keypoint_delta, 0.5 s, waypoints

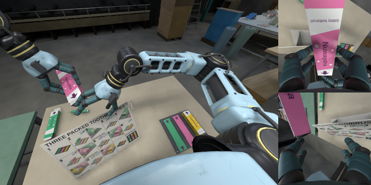R -165 311 176, -62 72 -30, 66 69 31, 101, tips 19 -59 131, 19 58 131, -19 59 131, -19 -58 131. L -279 268 261, 29 96 3, 77 -26 59, 46, tips 19 31 131, 19 -31 131, -19 -30 131, -19 32 131. Base. Head -20 50. Camera 1566, 0 77 64, 100 0 0

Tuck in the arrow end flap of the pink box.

R503499502497497500503503503t499500500i500500500m500500500r500500500 L500500500489504491511496508t500491499i500515497m500514497r500486497 B500500500 E501500
